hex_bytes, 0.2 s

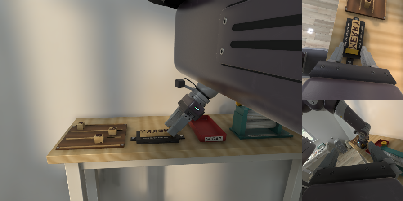R 390 74 472, -95 7 31, 32 33 89, 94. L 66 279 594, -65 76 -6, -8 1 100, 52. Base. Camera 1119, 0 29 96, 100 1 0

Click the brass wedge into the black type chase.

80080080080080080000083C7FB7B680080080071B800800800
